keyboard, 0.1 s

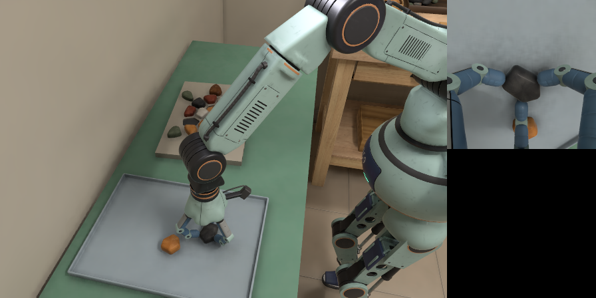R -47 749 503, 0 100 1, -23 1 -97, 43, tips 0 -30 133, 26 15 133, -25 14 133. Base. Camera 765, -1 69 72, 100 1 0

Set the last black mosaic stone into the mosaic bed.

> x17
